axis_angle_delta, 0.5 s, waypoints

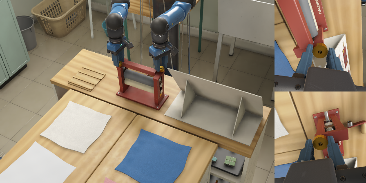R 589 -162 212, 1 -1 -100, -91 42 -1, 31. L 616 43 213, -1 0 -100, -67 75 0, 31. Base. Camera 1963 203 1342, -71 -15 -69, -14 99 -7

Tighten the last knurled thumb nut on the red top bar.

right position: 0.0 0.1 0.0; rotation: 0.01 0.00 -1.00 48.1; gripper: 2.9
left position: 0.1 -0.1 0.0; rotation: -0.01 -0.01 -1.00 48.0; gripper: 2.9
base: 0.0 0.0 0.0
